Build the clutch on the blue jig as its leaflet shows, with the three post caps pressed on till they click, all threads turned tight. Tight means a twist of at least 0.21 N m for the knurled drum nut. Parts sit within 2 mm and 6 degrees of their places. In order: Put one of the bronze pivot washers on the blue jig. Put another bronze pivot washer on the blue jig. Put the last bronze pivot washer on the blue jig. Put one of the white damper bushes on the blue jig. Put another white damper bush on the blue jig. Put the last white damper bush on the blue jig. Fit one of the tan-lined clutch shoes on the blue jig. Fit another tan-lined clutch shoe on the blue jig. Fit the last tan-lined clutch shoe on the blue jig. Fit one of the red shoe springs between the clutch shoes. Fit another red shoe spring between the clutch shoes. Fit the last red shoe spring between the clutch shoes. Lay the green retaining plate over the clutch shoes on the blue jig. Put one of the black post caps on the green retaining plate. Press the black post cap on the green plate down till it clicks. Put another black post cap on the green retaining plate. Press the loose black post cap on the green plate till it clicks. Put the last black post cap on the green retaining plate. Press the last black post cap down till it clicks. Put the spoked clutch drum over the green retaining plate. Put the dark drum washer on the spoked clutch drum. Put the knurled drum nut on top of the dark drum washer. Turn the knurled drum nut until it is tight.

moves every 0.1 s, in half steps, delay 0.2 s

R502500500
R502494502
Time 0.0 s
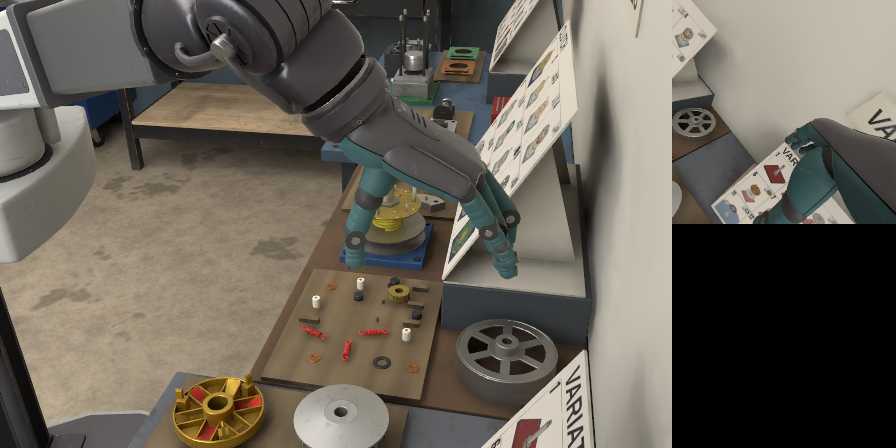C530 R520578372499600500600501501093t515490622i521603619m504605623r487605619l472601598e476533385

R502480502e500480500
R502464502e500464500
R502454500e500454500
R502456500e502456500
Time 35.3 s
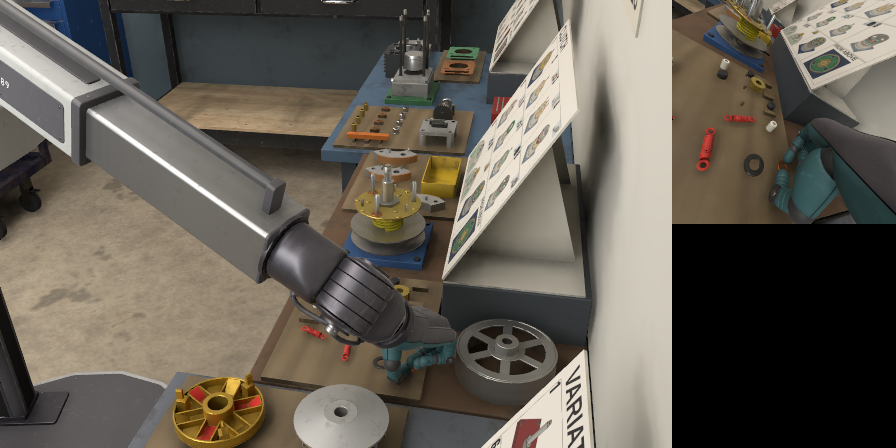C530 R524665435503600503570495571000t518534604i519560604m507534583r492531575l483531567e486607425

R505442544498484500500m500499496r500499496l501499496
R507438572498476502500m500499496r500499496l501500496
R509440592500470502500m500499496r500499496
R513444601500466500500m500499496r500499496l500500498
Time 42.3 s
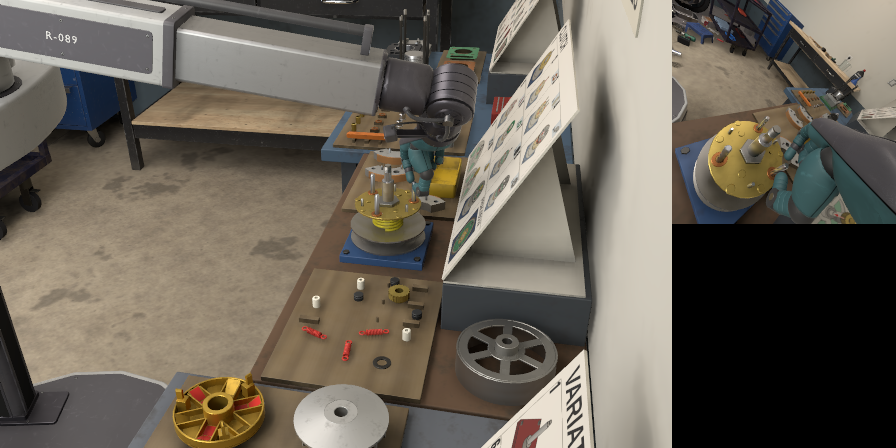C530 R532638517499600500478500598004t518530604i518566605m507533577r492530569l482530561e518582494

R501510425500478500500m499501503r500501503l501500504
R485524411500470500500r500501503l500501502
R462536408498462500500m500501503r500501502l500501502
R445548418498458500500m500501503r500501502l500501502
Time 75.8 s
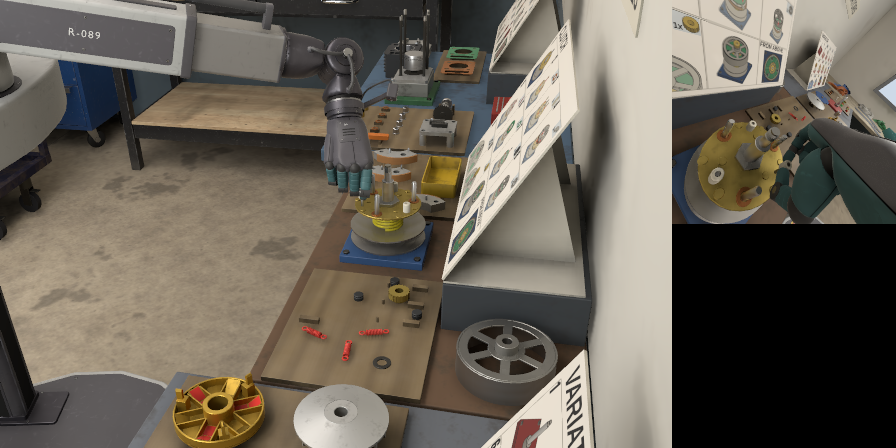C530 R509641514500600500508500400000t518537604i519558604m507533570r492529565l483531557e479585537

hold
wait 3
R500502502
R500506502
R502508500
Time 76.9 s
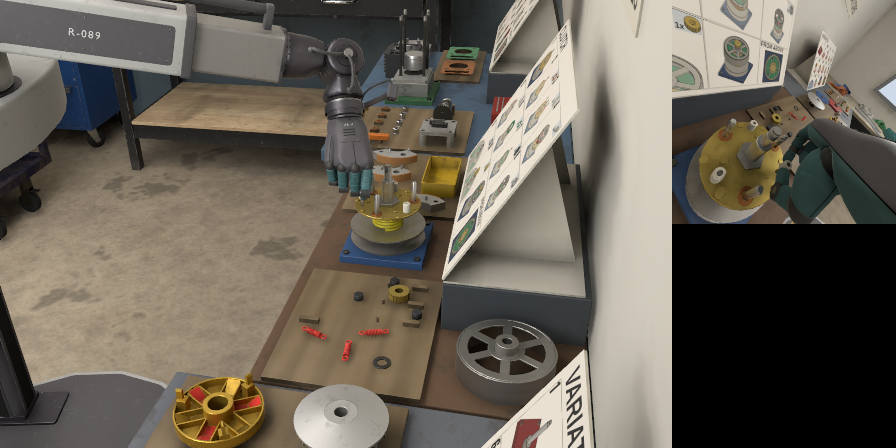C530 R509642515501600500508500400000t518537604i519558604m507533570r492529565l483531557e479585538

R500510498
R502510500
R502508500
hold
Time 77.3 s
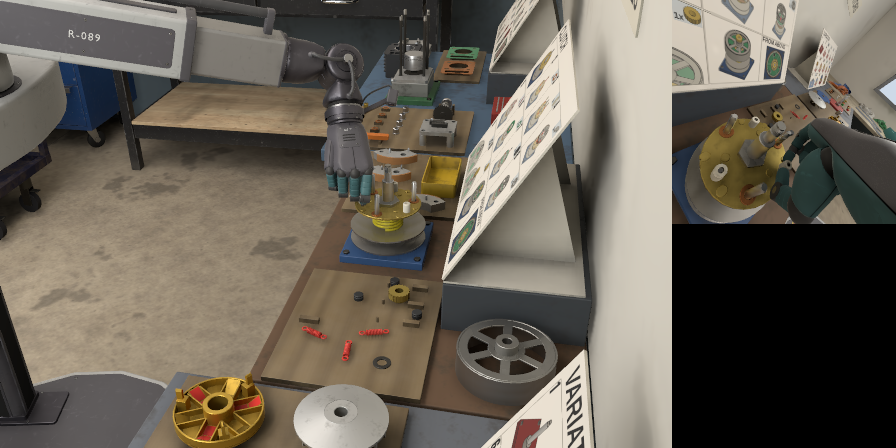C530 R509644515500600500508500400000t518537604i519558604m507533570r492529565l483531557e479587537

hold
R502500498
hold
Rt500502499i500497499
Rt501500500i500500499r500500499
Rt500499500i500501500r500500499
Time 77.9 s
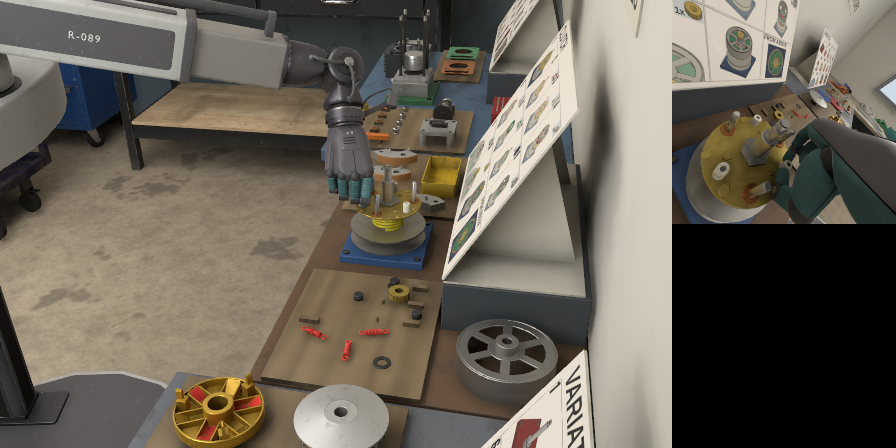C530 R509645515500600500508500400000t518537604i519558604m507533570r492529565l483531557e479588538

Rr499500500
Rt500498500i500501500r499500500
Rt500498500r500500499
Rt500495501i500504500r500500499
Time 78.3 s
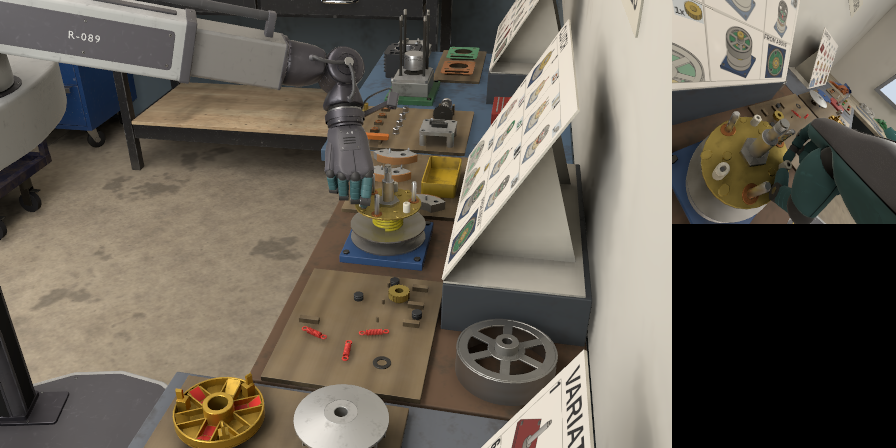C530 R509645515500600500508500400000t518536604i519560604m507533570r492529565l483531557e479588538

Rt500496500i500505501
Rt500498500
Ri499503501
R500490498
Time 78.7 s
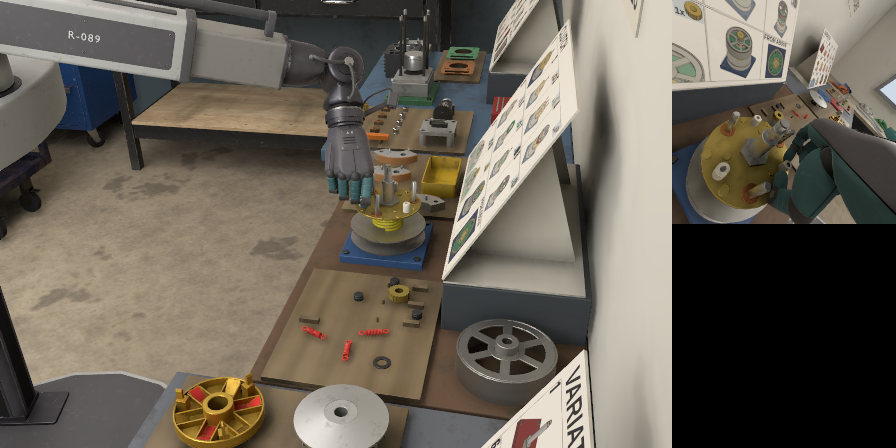C530 R509645515500600500508500400000t518532604i519562604m507533570r492529565l483531557e479588538

R500474498
R499454506500488500500m500501506r500500503l500500502
R496440517498466500500i500499500m499502509r500499505l500499506
R492442535498444498500m499502509r500502509l500500509
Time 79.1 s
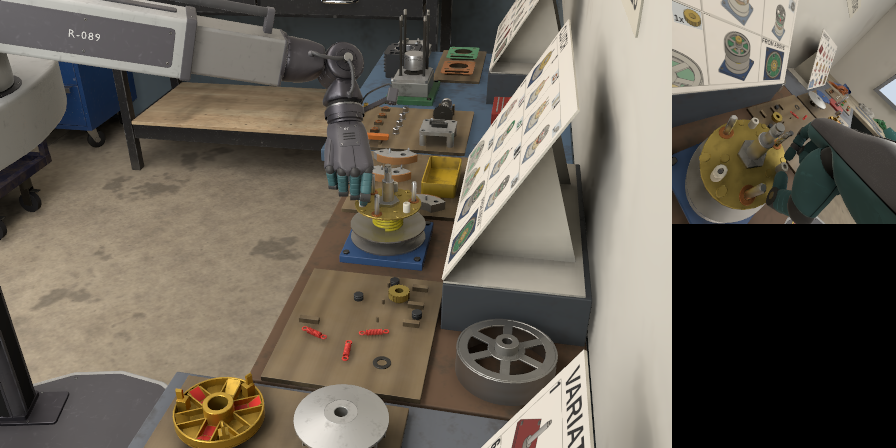C530 R509642515501600500508500400003t518531604i518565605m507533570r492529565l483531557e479586537

R491462558498426498500m499501506l500500508
R496482567498418498500m500502505r500501504l500502507
R502498566498416498500m500501503r499501503l499501505
R510512563498414496500m500501503r499501503l499501504
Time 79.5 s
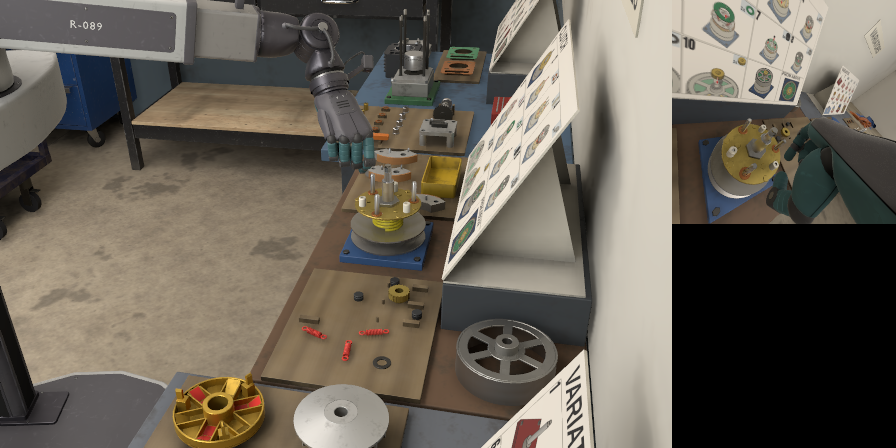C530 R507631523501600499546498411003t518531604i518565605m506534579r492530573l483531564e467576540

R514520561500414496500m500501503
R519524556500414496500l500501502
R523528552501414496500m500501503
R528532549501416496500
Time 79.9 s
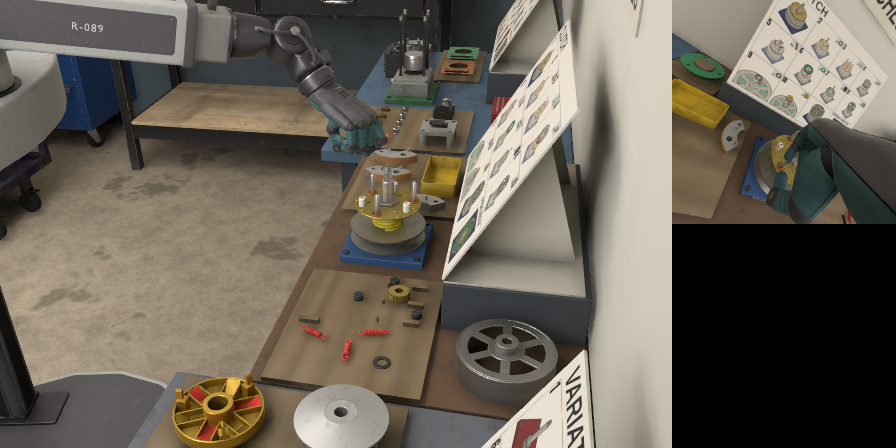C530 R509633537503600498590496457004t518531604i518565605m506536583r491531578l481532569e457578540

R534536548501420496500
R537538542502428498500m500500502
R537536536504440498500
R532532528504456498500
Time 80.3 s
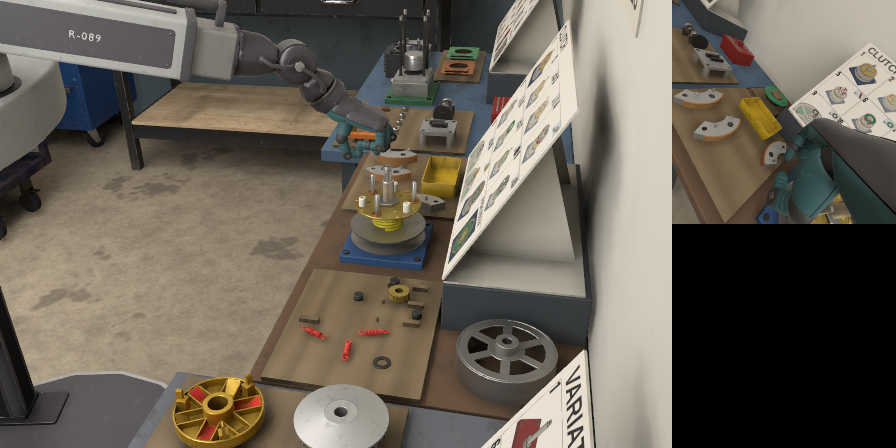C530 R513639547505600500599495512004t518531604i518565605m507536585r491531578l481532570e462584535

R525526519502470500500
R517516510502484500500
R508506503502494500500
R502502500
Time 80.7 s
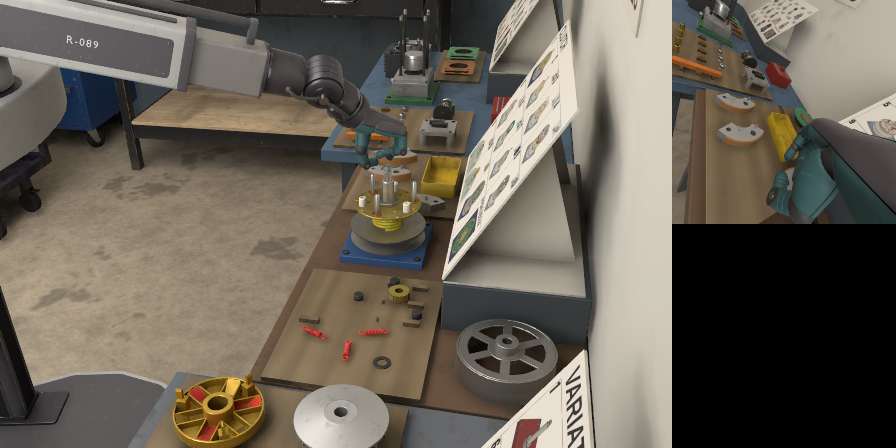C530 R521646556506600503585493552004t518531604i518565605m507536587r491531578l481532570e473590532

hold
hold
Rt500499501i500501502
Rt500493508i499510510m499506511
Rt500480515i500523515m498523527
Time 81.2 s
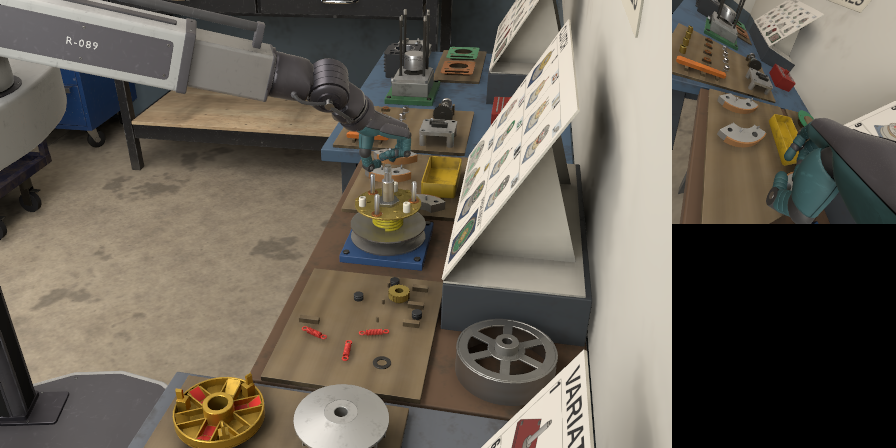C530 R522647556506600504584493554004t518531604i518565605m507536587r491531578l481532570e474591532

Rt500468516i503533512m498550534
Rt498467511i506528505m501559525
Rt499477504m502543511
Rt499488500i504507498m502526500
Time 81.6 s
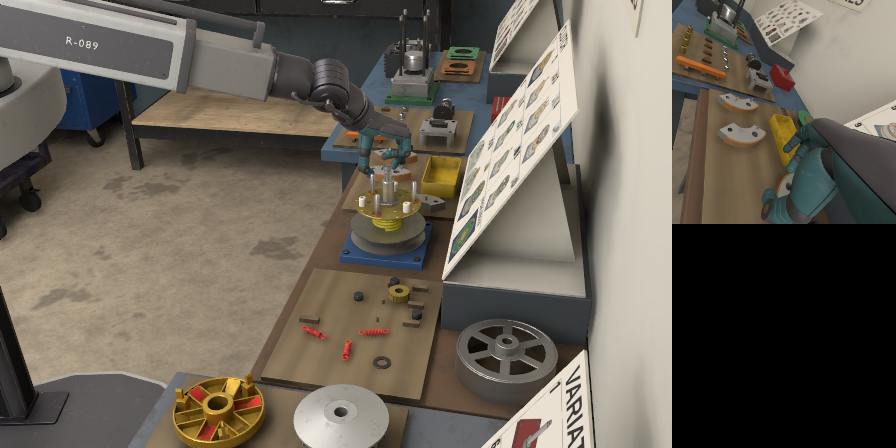C530 R522647556506600504584493554057t518508620i519592621m504568619r491531578l481532570e474591532

Rt499496499m501511499
Rt498498499
Rt498513500i497496501m498496500r500495499l502497499
Rt496512502i497496501
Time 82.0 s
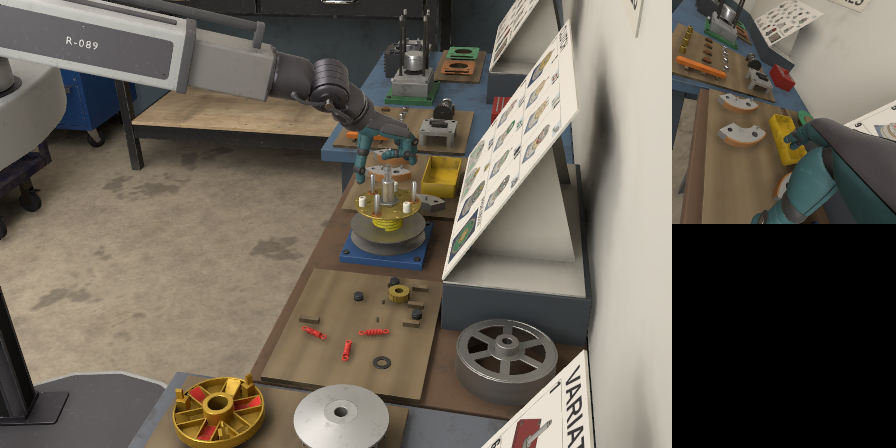C530 R522647556506600504584493554093t516491622i524603619m506604623r491531578l481532570e474591532

Rt497527504l502497499
Rt498526502m499498500r500498500l501499501
Rt500526501i500498501l501499502
Rt501520499l501500503
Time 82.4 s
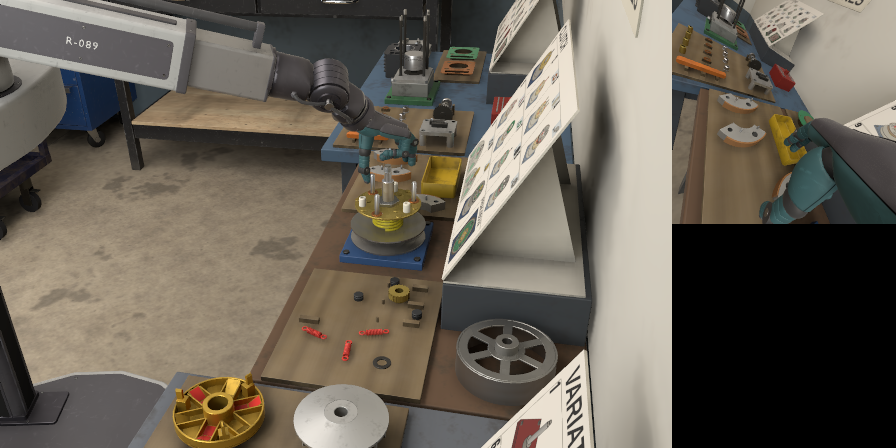C530 R522647556506600504584493554076t512509625i521599620m504600623r491527578l483529569e474591532

Rt502514499i500499500l501500503
Rt501508499i500501500l501500503
Rl501500503
Rt500502499
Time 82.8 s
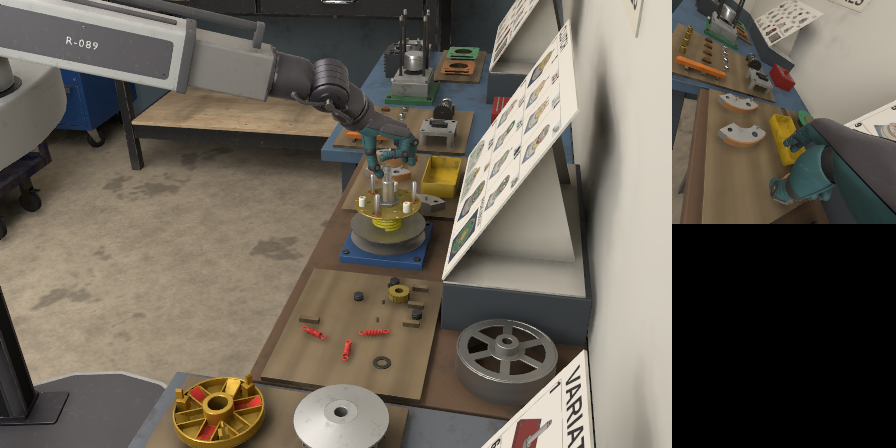C530 R522647556506600504584493554050t514533624i521598621m504599623r491526580l483528571e474591532

Rt501503499
Rt501503499
Rt501504499
R502500504500494500500t501504499
R506500515500484500500t501503499
R509502525502470500500
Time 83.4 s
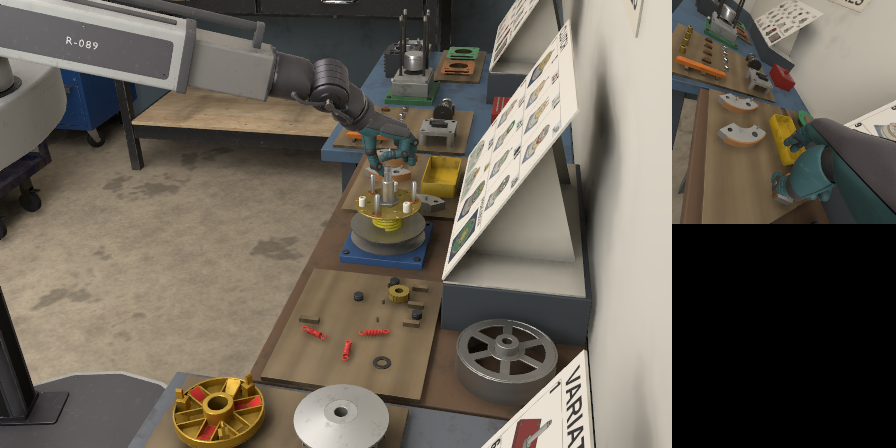C530 R522647556506600504584493554046t515538623i521599621m504599623r491527580l483528572e474591532

R512504533502452500500t500502499
R515504536502440500500t500502499
R517504540502432500500t500502499
R515504538502432500500t501502499
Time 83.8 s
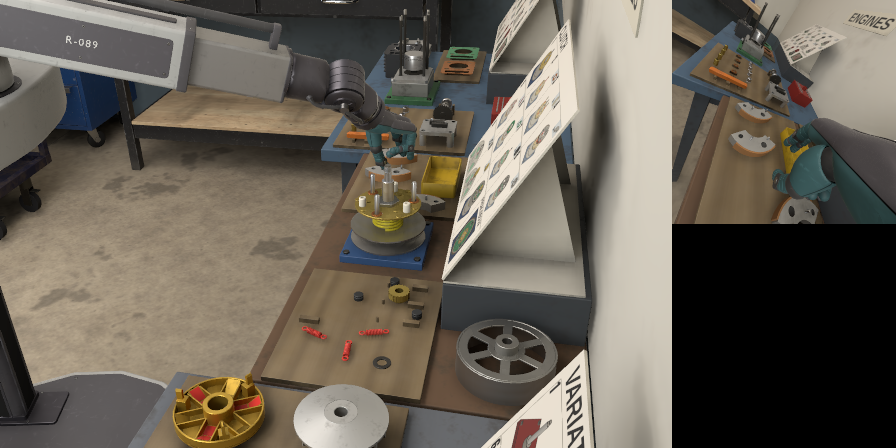C530 R524648563505600506565492576042t515542622i521599621m504599623r491527580l483528572e481592533

R512506535502442500500t501502499
R510506529502456500500t501502499
R509506523502470502500t500501499
R506506513502482502500
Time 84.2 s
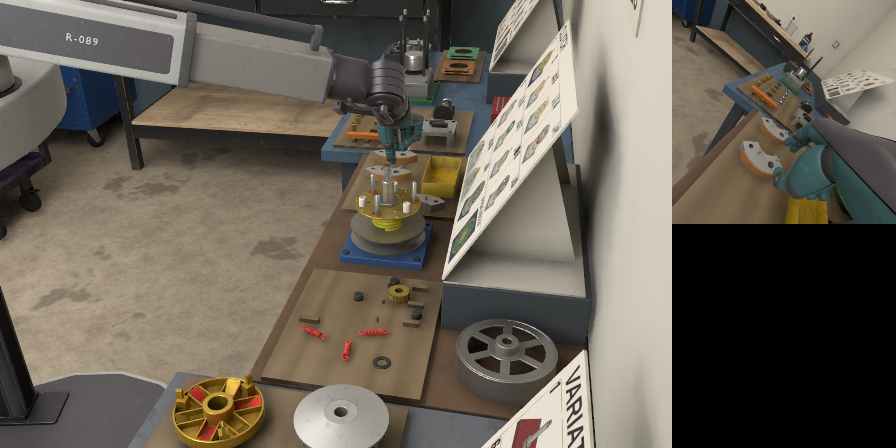C530 R526649571502600509524491597039t516545620i521599621m504599623r491527580l483528572e497594535

R505508505502490500500
R502506502
hold
hold
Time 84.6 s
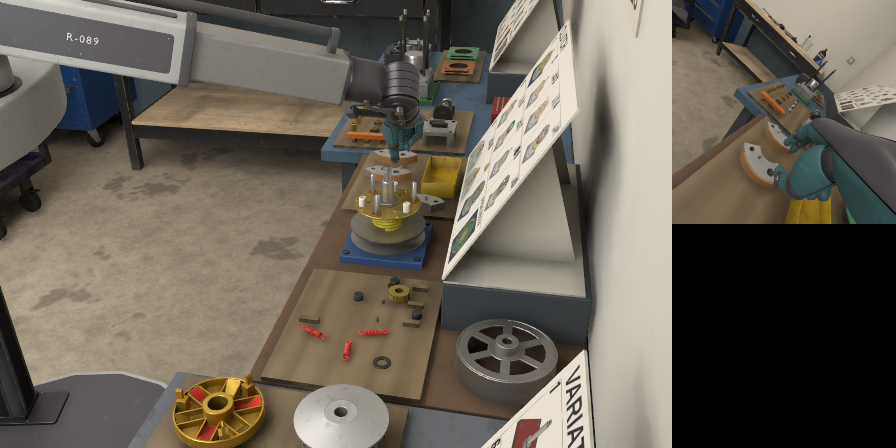C530 R527650574501599510512490599039t516545620i521599621m504599623r491527580l483528572e504596537

hold
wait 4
R493508493
R487516490
R482522488500502500500
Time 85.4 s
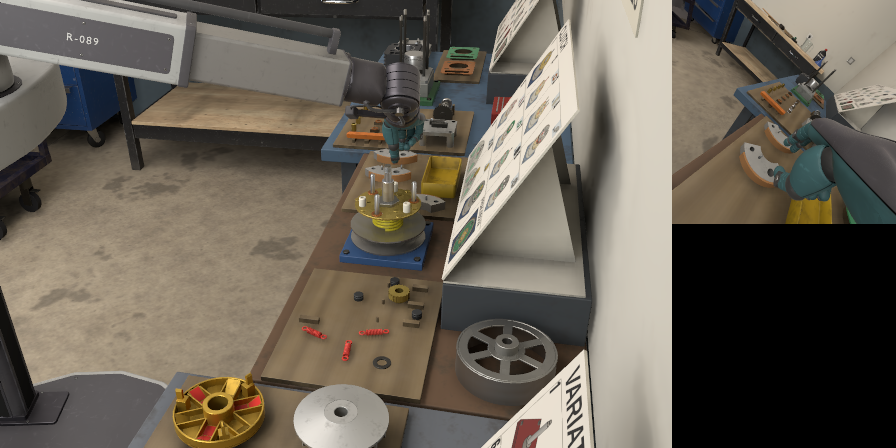C530 R527651574501599510512490599039t516545620i521599621m504599623r491527580l483528572e504596537

R484524488
R491524491
R498524496
R500524498
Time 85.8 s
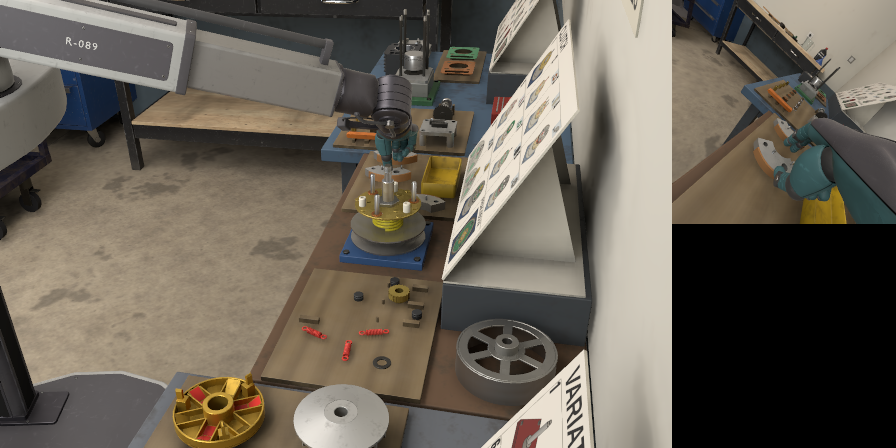C530 R524656572501599510512490599039t516545620i521599621m504599623r491527580l483528572e500600535

R502520500
R502514500
R500510498
R500506498t500500499
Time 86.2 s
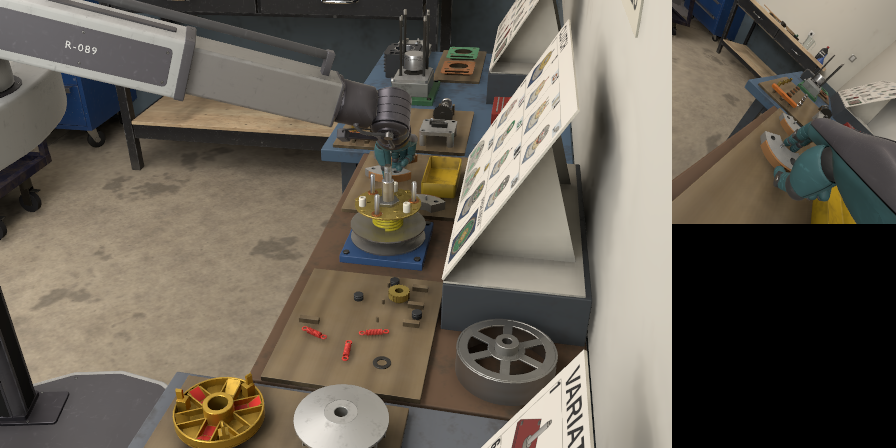C530 R524661572501599510512490599039t516545620i521599621m504599623r491527580l483528572e500604535

hold
Rt501496500
Rt501495500
Rt502501498i500496501m500496500
Rt505517492
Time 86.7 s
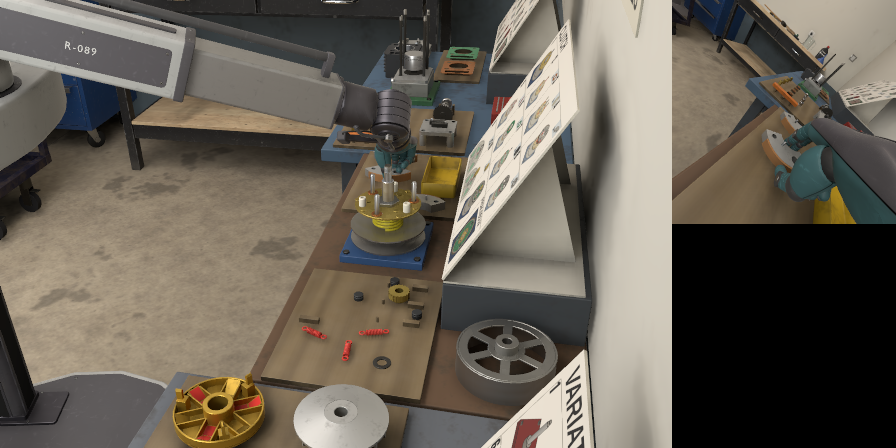C530 R523661572501599510512490599038t516546618i521599620m504599623r491527580l483528572e500605535

hold
Ri500495501
Rt501511494m500495500
Rt499510494i501493502m500492501
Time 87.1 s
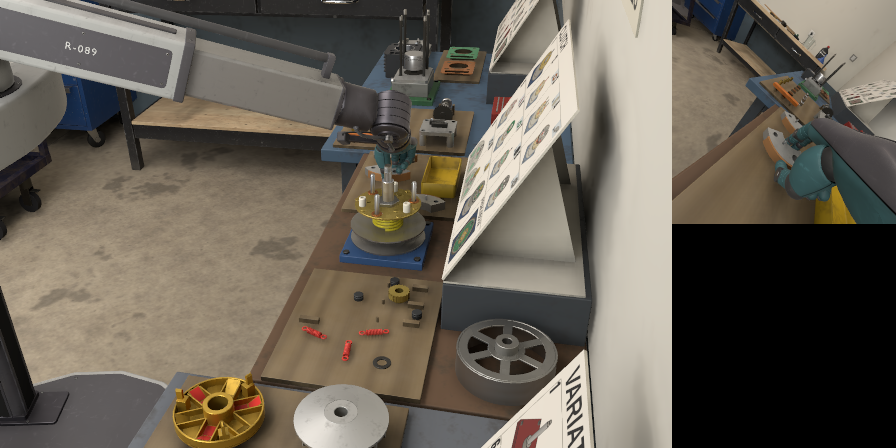C530 R523662572501599510512490599032t519551615i521599620m504598623r491527580l483528572e500605535

Rt498511493m500489500
Rt498511493i501494502m500487500
Rt498512493
hold
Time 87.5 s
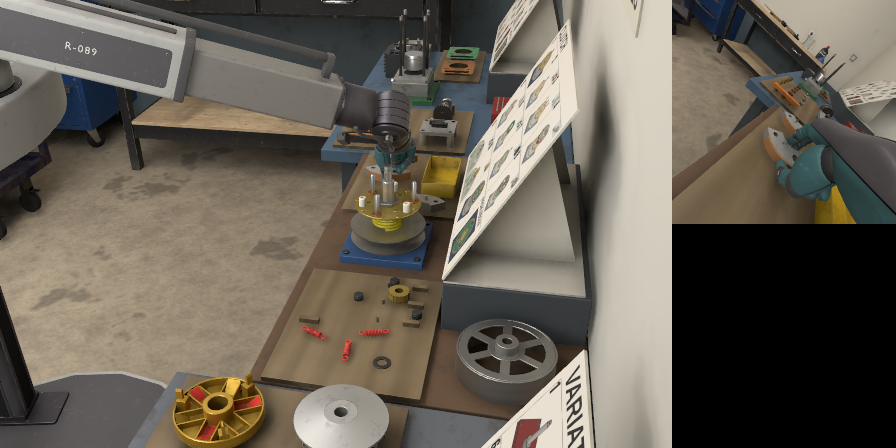C530 R523662572501599510512490599032t518552616i521600620m504597623r491527580l483528572e500605535

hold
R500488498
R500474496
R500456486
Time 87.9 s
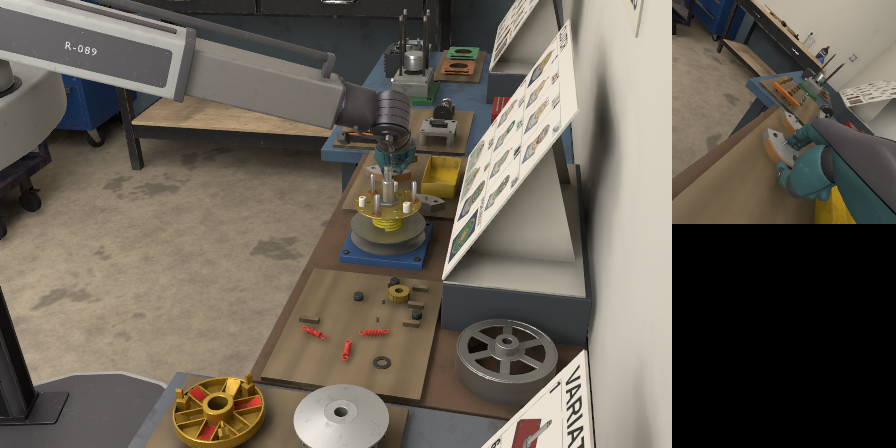C530 R523661572501599510512490599031t517551616i521599620m504597623r491527580l483528572e500605535

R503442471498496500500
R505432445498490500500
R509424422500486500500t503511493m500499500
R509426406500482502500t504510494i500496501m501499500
